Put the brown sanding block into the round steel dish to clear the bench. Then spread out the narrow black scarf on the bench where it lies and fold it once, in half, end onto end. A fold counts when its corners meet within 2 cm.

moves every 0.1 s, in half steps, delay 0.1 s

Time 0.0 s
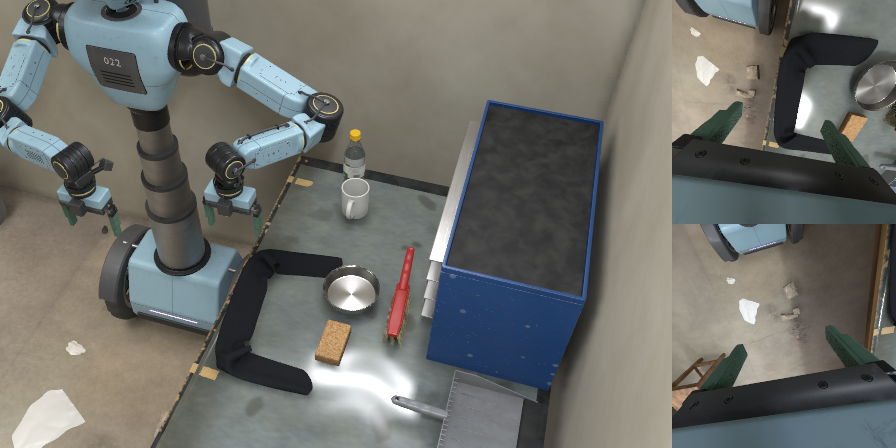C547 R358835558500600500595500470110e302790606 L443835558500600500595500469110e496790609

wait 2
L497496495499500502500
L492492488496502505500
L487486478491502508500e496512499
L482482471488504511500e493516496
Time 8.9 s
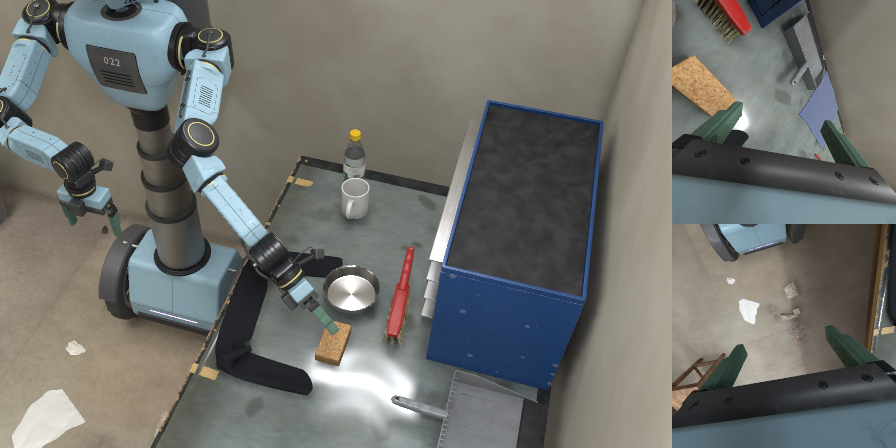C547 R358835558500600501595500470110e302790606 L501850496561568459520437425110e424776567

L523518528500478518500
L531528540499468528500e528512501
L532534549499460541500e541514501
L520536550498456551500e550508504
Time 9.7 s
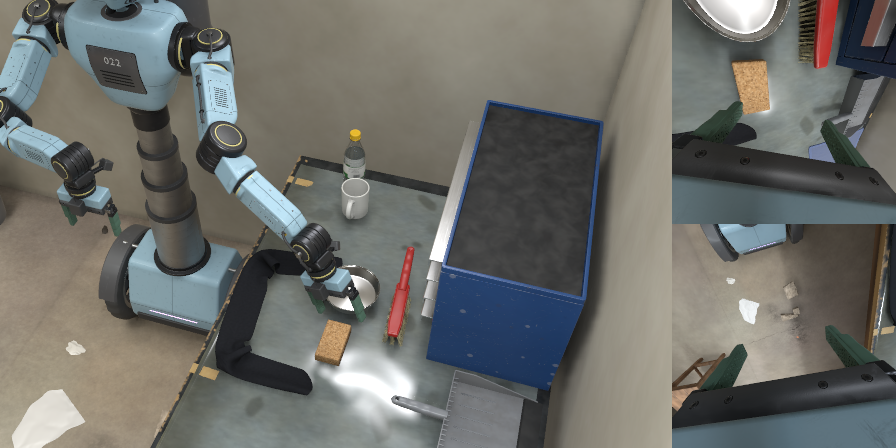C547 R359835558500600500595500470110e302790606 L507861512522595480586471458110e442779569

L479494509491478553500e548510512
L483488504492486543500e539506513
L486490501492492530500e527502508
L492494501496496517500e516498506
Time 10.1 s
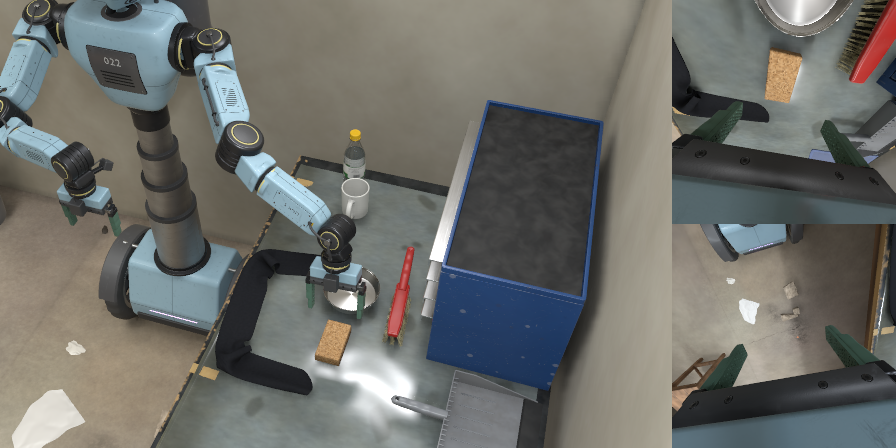C547 R359834558500600500595500470110e302790606 L503859513495596474595497470110e451781571

L494496500
hold
hold
hold
R500504500 L500506500
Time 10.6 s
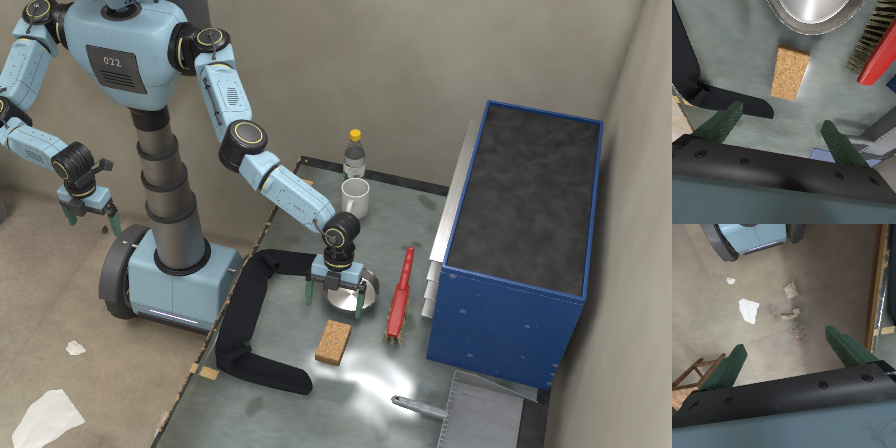C547 R359835558500600500595500470110e303790606 L503858513492596473596500471110e451780571

R500518500e500518500 L500518500e500522500
R500536500e500534500 L500534500e500538500
R500548500e500544500 L500548500e502546501
R500548500e500544500 L501550498e503546503
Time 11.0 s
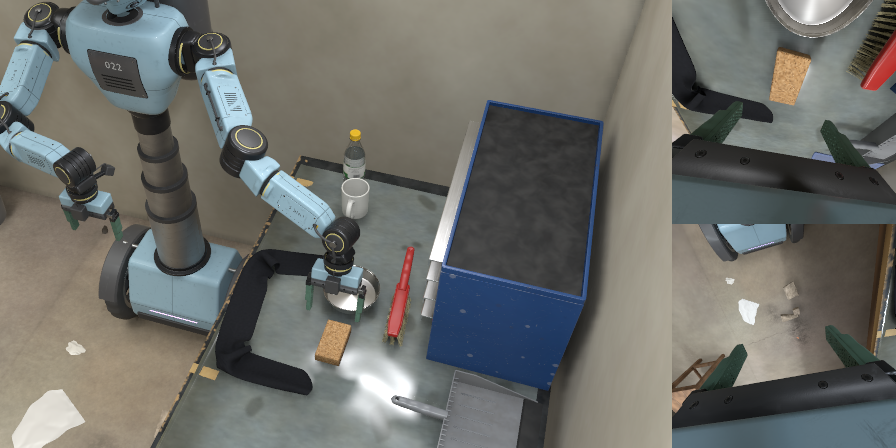C547 R359841558500600501595500470110e303796606 L503865513492596474596500471110e452787571

R500544500e500544500 L502546501e502544501
R500544500e500544500 L500542500e500542500
R500542500e500542500 L498540499e500542500
R500538500e500540500 L500538500e500540500
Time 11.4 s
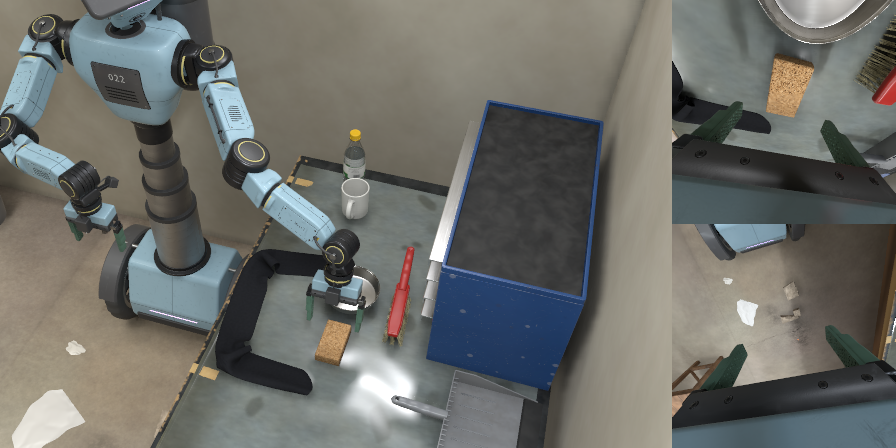C547 R359851558500600501595500470110e303806606 L503875513492596474596500471110e452797572

R500526500e498534499 L500528500e497532497
R500512500e500518497 L500512500
hold
hold
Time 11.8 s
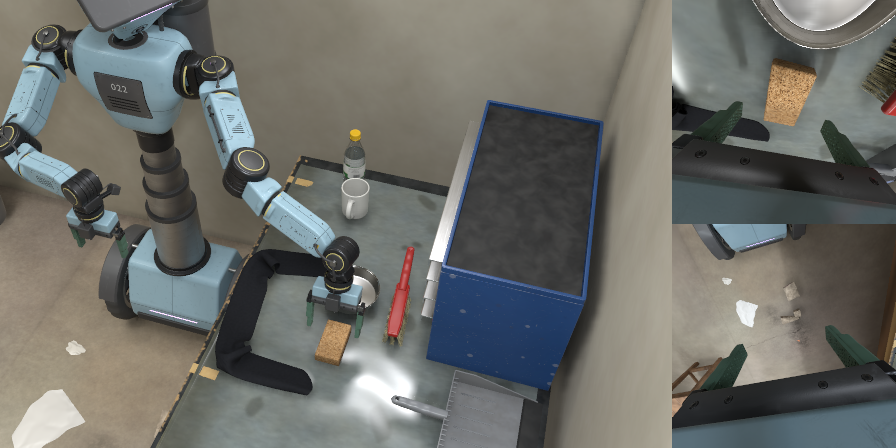C547 R358854557500600500595500470110e302810606 L503878513492596474596500471110e451801571

hold
hold
L498520496500500500492
L498538493500500500481
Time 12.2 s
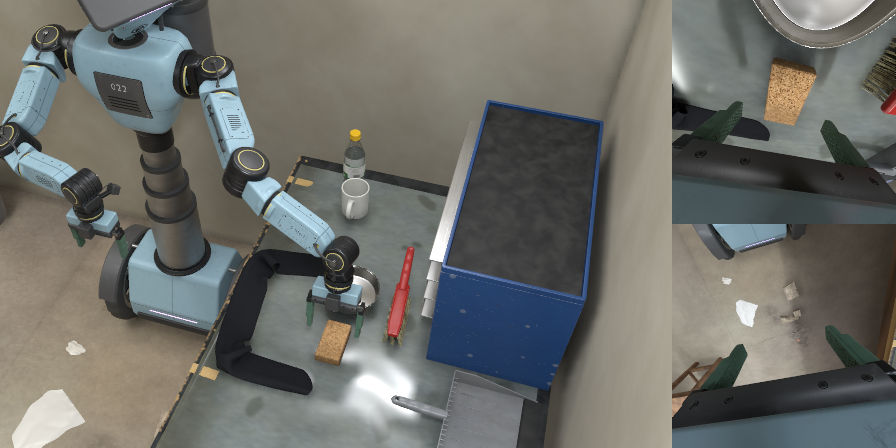C547 R358854558500600500595500470110e302810606 L502880513492596474596500471109e452802571

L497554492
L496558489500500500490
L495554490
L497542492
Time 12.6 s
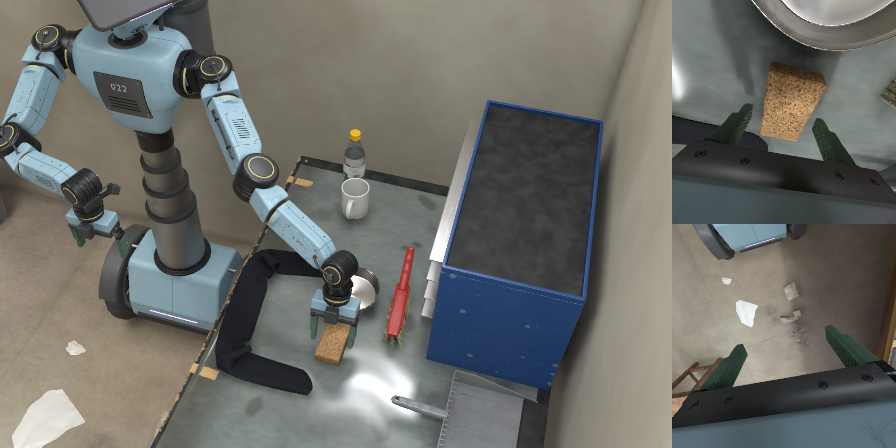C547 R359855558500600500595500470110e302810606 L502891511492596474596500471084e458811576

L497524495
hold
hold
L500500500500502500466
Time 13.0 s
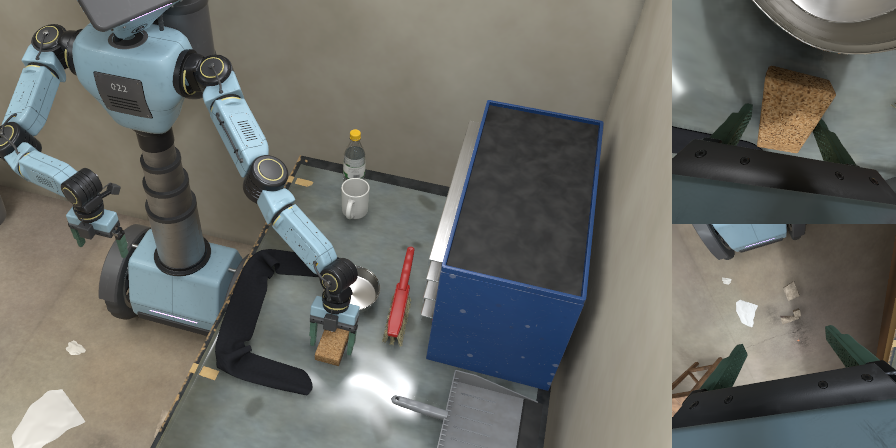C547 R358855558500600500595500470110e302810606 L502894510492596474596500471084e461814578

hold
hold
hold
hold
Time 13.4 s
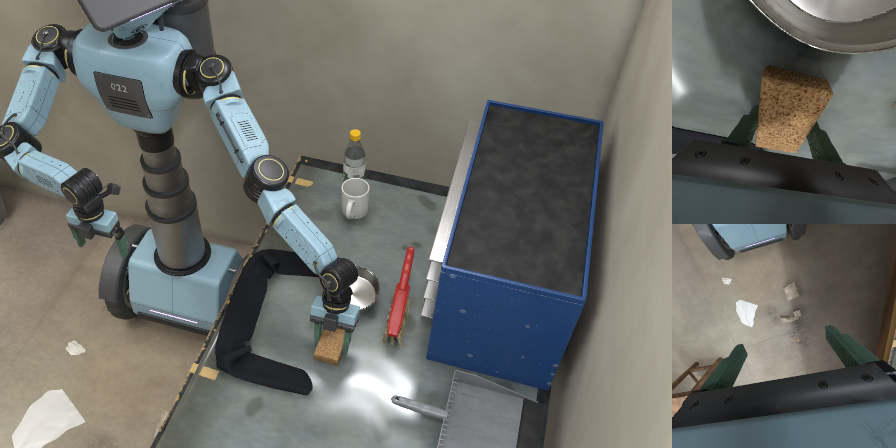C547 R359855558500600500595500470110e302810606 L502894511492596474595500470061e462814579

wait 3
L502478501
L503452505
L504430514
L509426529
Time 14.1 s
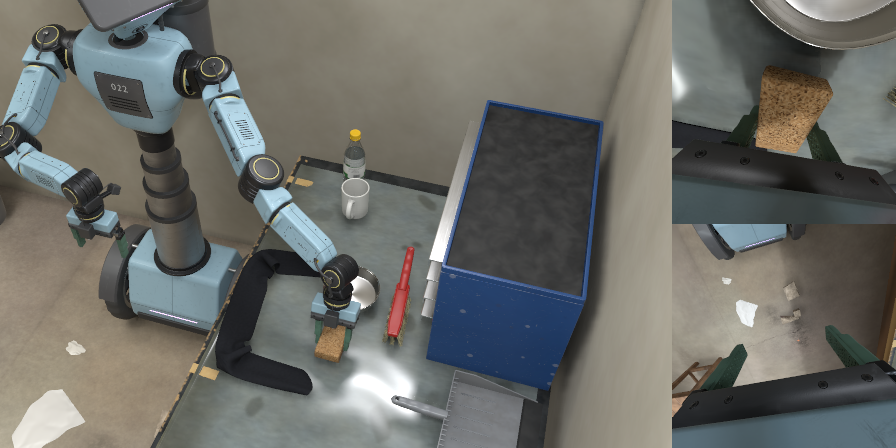C547 R359855558500600501595500470110e302810606 L502888511492596474595500470061e455806573

L518446558
L527476585
L532496597
L532504597
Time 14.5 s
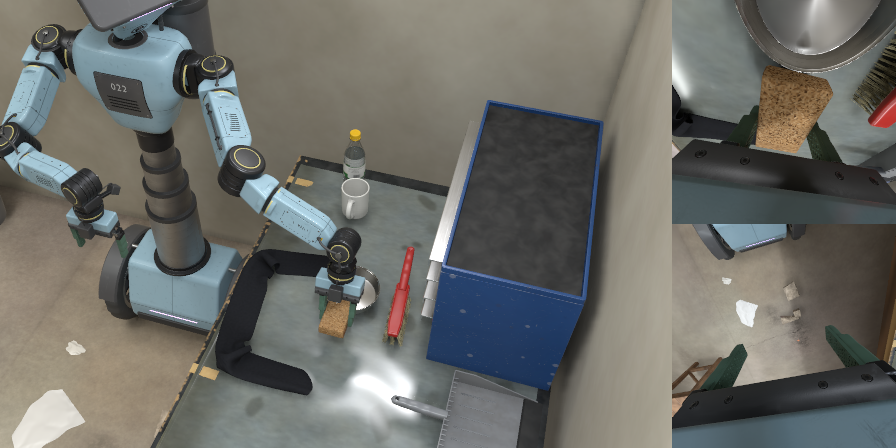C547 R358855558500600501595500470110e303810606 L506878525492596473595500470061e448796570

L529508594
L526508586
L523510571
L518510553
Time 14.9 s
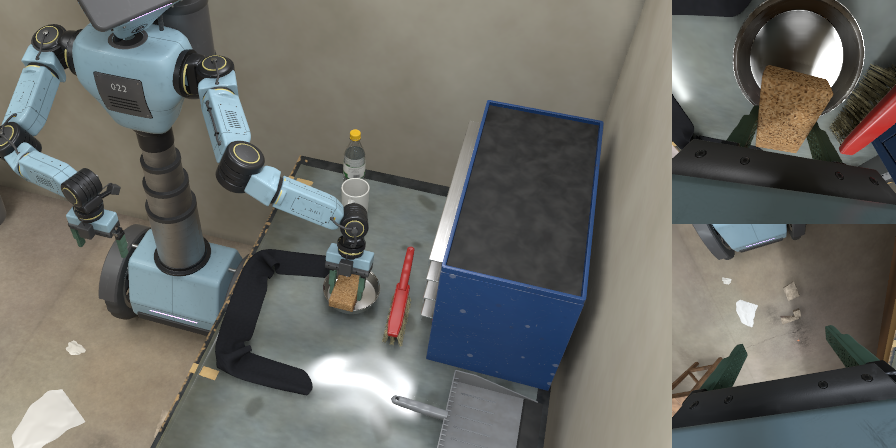C547 R359855558500600501595500470110e302810606 L512879544492596474595500470061e450794570

L508506528
L502502510
hold
hold
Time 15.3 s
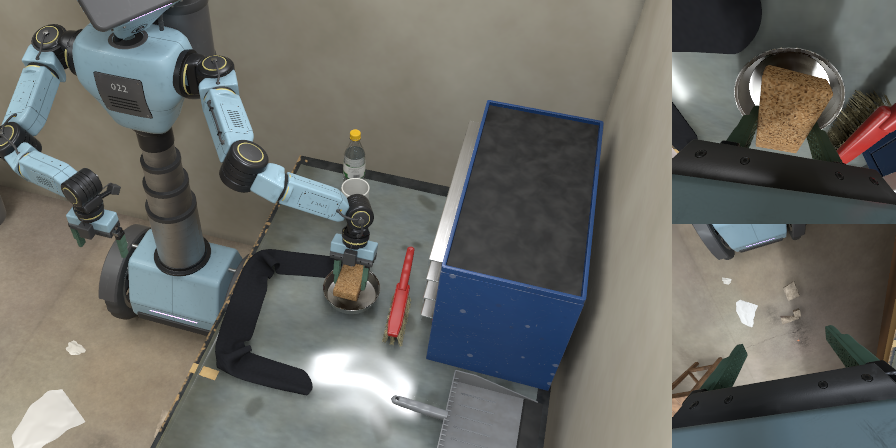C547 R359855558500600500595500470110e302810606 L513880550491596474595500470061e451795570

L501516496500498500500
L502532494
L504536495
L501530498
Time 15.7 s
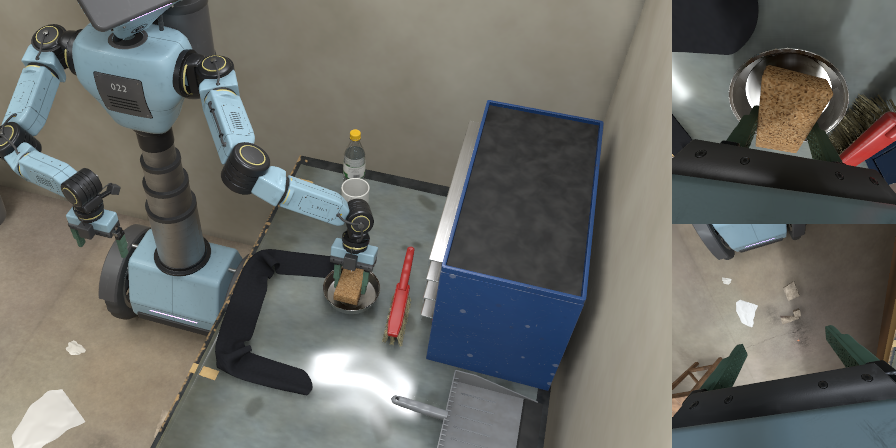C547 R359855558500600500595500470110e302810606 L514885549491596474596501471061e452798571

L500524500
L498518499500500500514
L500510500
hold
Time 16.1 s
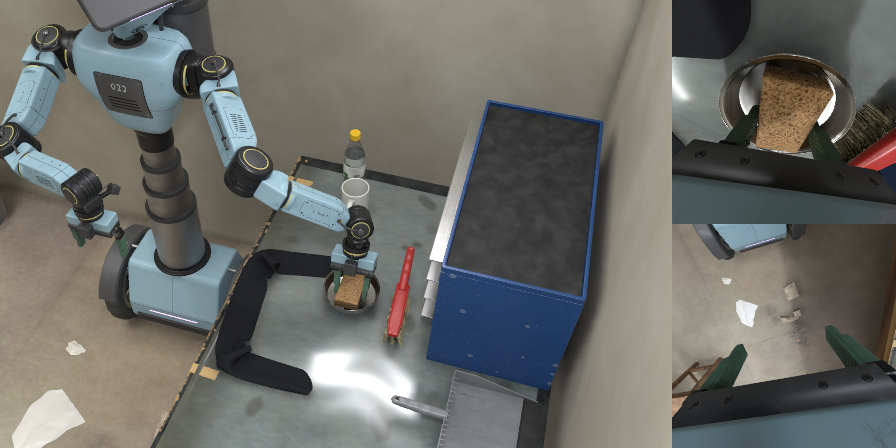C547 R359855558500600500595500470110e302810606 L513889549492596474596501471075e453801572

hold
hold
hold
L500476503
L501452508500500500497
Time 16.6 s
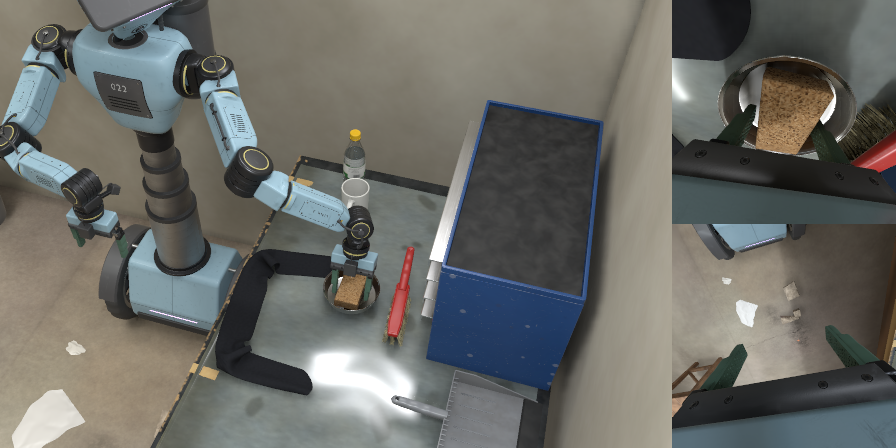C547 R359855558500600501595500470110e302810606 L514888549492596474596500471075e452799571

L498436517501500498500
L492438530507498498482
L477458554517492496500
L464484575527486494483
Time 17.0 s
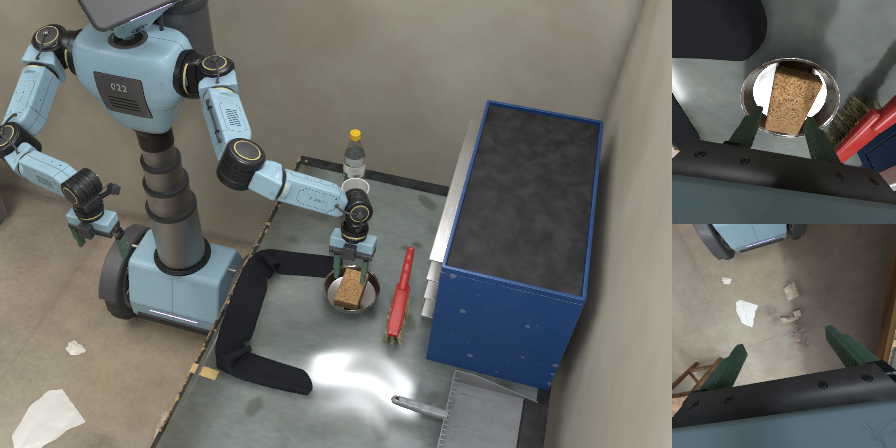C547 R359855558500600501595500470110e302810606 L511876556494598479596500473056e446791569

L456502584531484492500
L458514582531486492495
L467538562521490494500
L480562538510494498500
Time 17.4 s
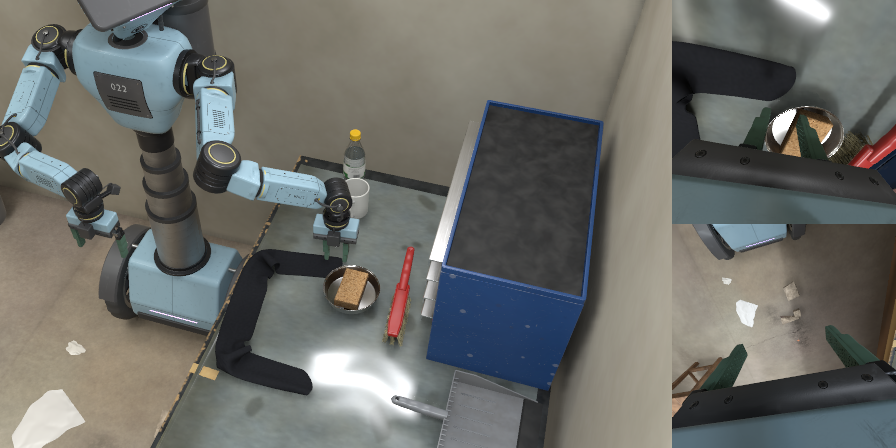C547 R358855558500600501595500470110e303810606 L503879572501600498599499483037e434794567

L491566519
L498554509
L497530503
hold
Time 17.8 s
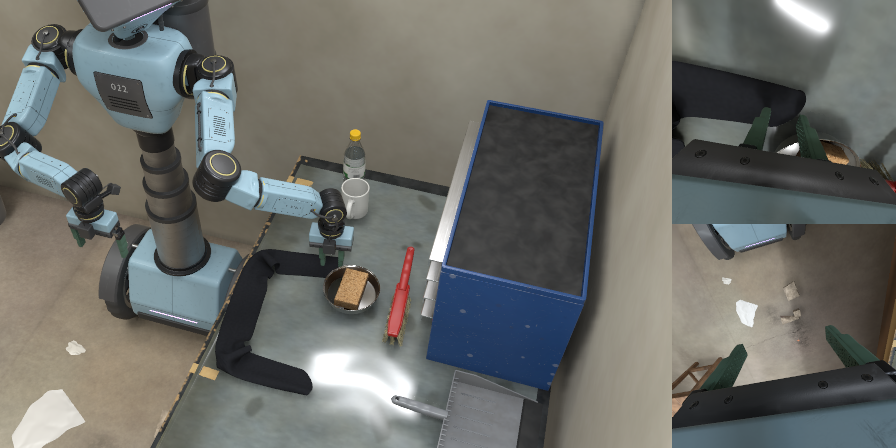C547 R359855558500600500595500470110e302810606 L501890575500600500599500484037e435801568

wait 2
L503502500
L503506500502498501500
L503510503502496501500
L503510503500494500500
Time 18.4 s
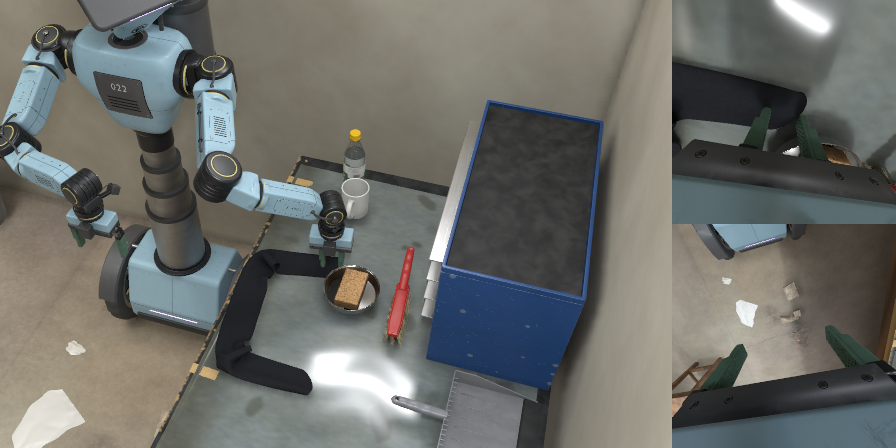C547 R359855558500600500595500470110e302810606 L502891575500600500599500485037e435802568

L503510503
L502512501
L500512500
L500510500500500500497
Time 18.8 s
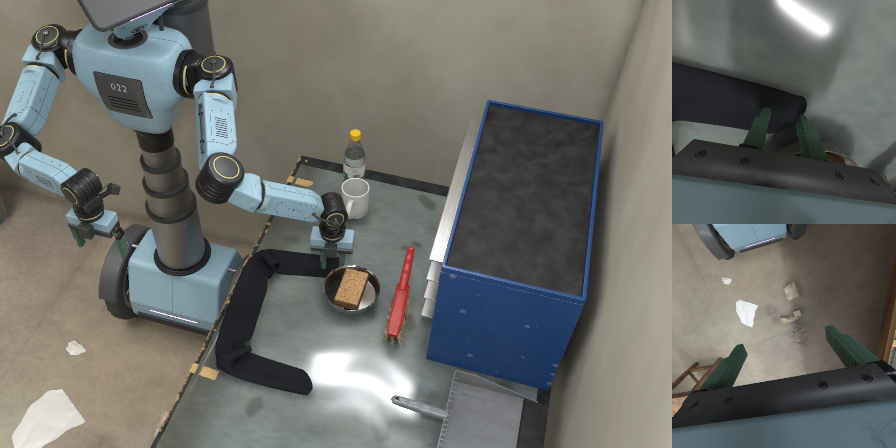C547 R359855558500600500595500470110e302810606 L502893575500600500599500487037e436803568

L500500500500500500508
hold
hold
hold
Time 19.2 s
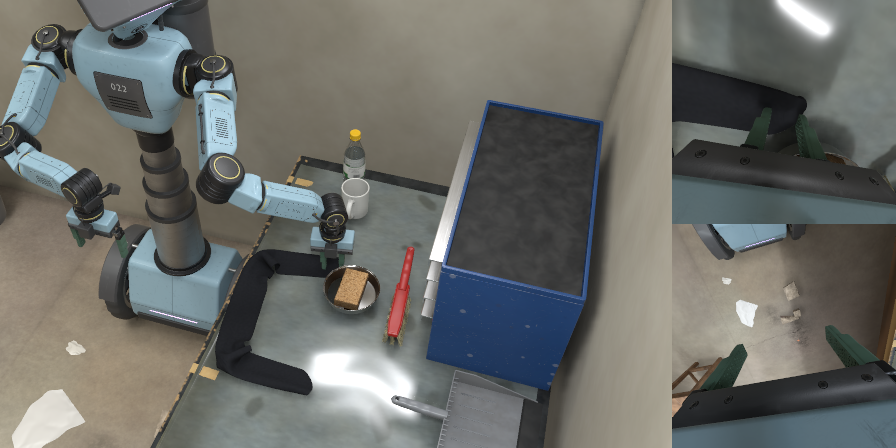C547 R358855558500600500595500470110e302810606 L502893575500600500599500487035e436803568

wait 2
L497502500
L492504501500500500490
L490504499500500500490
L492504501500500500490
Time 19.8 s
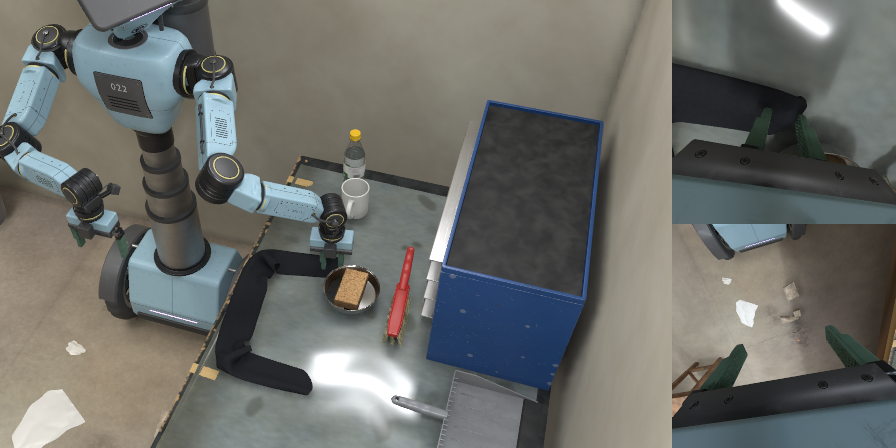C547 R358855558500600500595500470110e302810606 L501893576500600500599500487025e435803568

L492504501
L489504501500500500491
L489504501
L492504501500500500495
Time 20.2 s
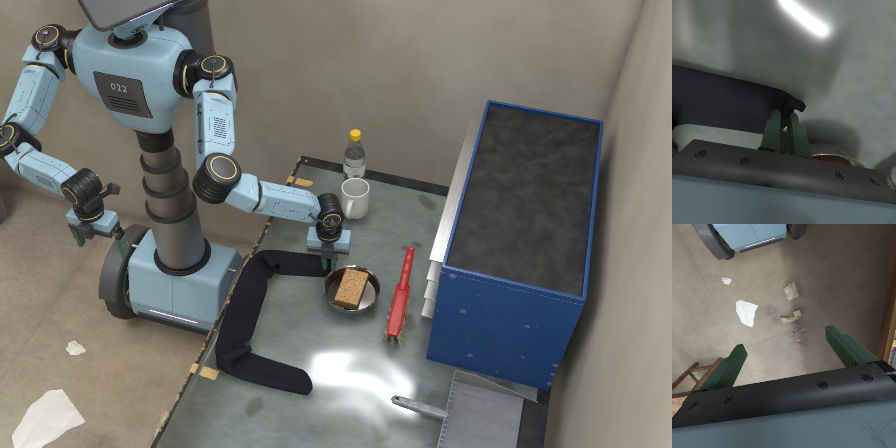C547 R358855558500600500595500470110e302810606 L499893576500600500599500487009e434802568

L494504500
hold
hold
L494480500
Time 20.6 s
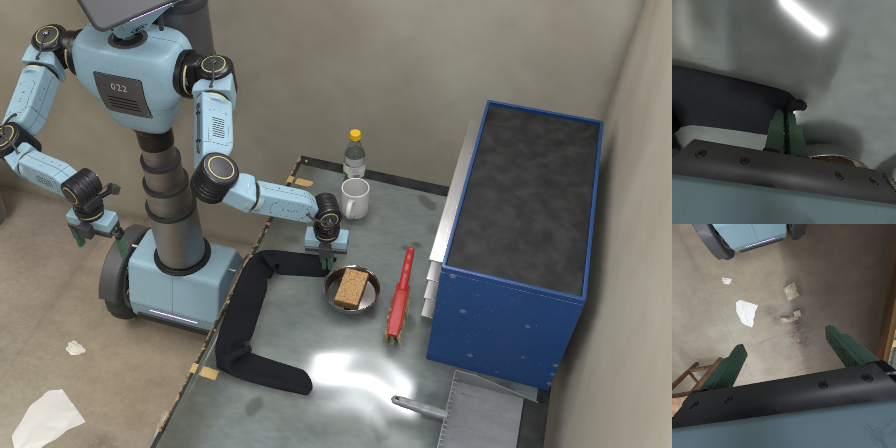C547 R358855558500600500595500470110e302810606 L498893576500600500599500487004e433802568

L490454499
L489434498
L486424498498502499500
L482416493492512501500
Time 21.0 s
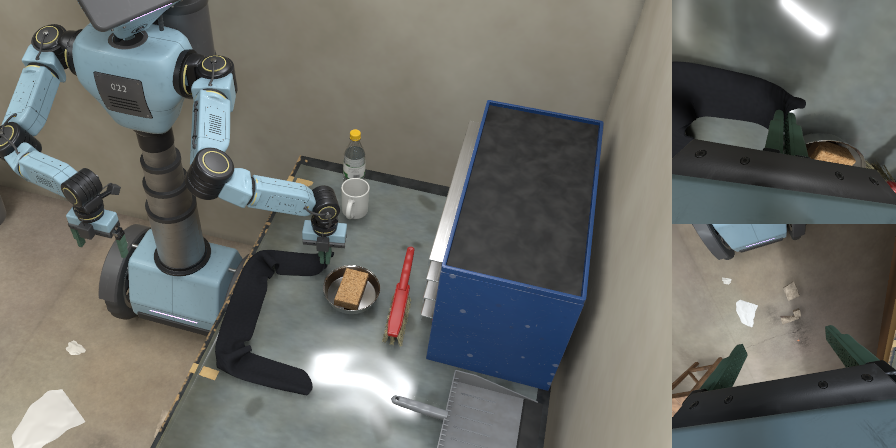C547 R358855558500600501595500470110e302810606 L496883576500600500599500487004e428794567

L476408487483524501500
L475402483480530501500
L472400481479532500500
L472400481479532500500
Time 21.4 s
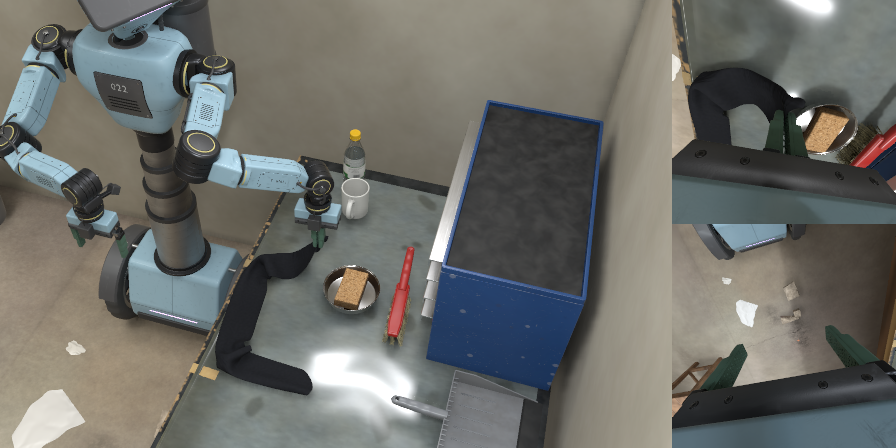C547 R359855558500600501595500470110e302810606 L491862572499599488595497470004e423778568

L470398479479532500500
L469396481480530501500
L469398481480530501500
L470398479479532500500
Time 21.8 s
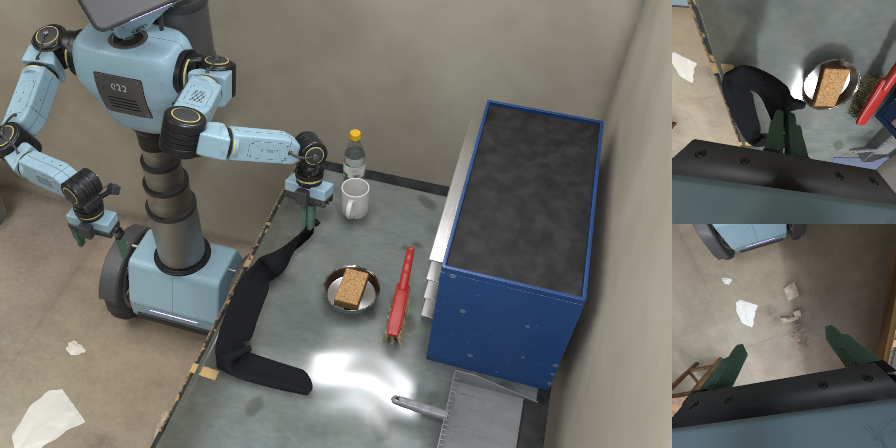C547 R359855558500600501595500470110e303810606 L485840568494596473586491450004e417763572

L472398481479532500500
L470400482479530500500
L470400479477530502500
L469400478477532502500
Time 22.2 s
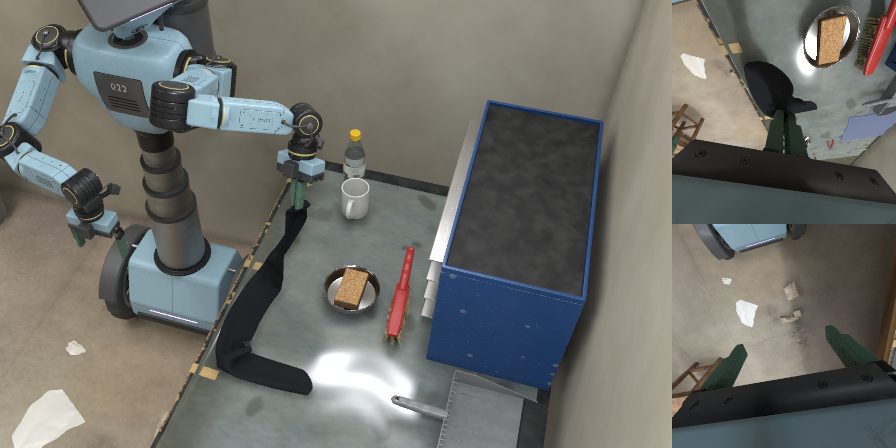C547 R359855558500600501595500470110e302810606 L478819563487591460573482434004e413749579

L470402479479530500500e491440540
L472402478479528497500e487446542
L473400476477526493500e480452544
L474400475475520486500
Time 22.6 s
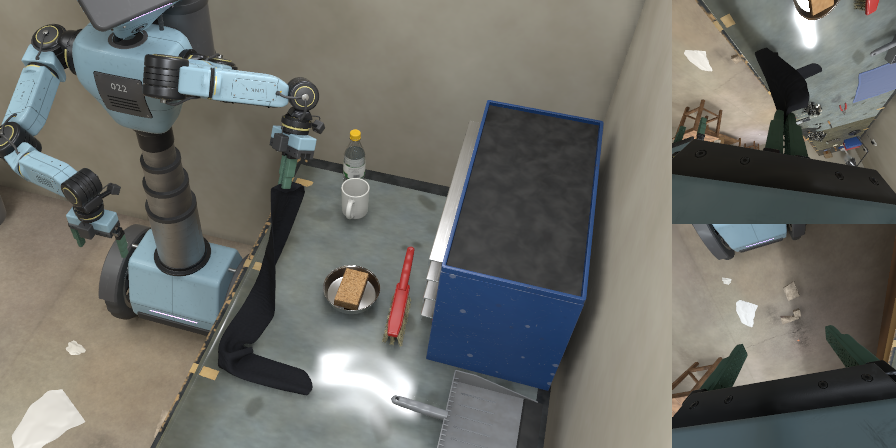C547 R359855558500600501595500470110e302810606 L472797558478584450557470423004e410738587

L475398473473516482500
L475398473473514479500
L477400472472514478500
L477400472472514478500
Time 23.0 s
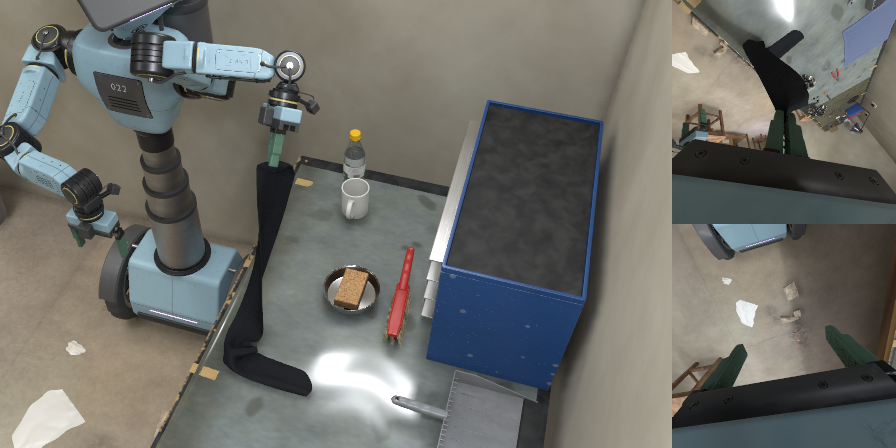C547 R359855558500600501595500470110e302810606 L467776552482576437542448425004e402733596

L477400472472514478500
L478400470470514479500
L478402470472514481500
L478402470473514479500e489484531
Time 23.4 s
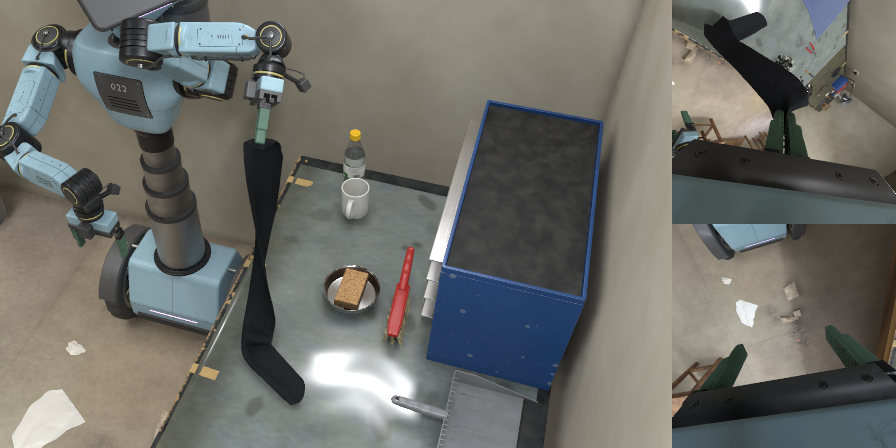C547 R359855558500600500595500470110e302810606 L462754546486564425524428435004e397730602

L477402472472514478500
L475402473472514478500
L478404473470514479500
L481408476473512482500
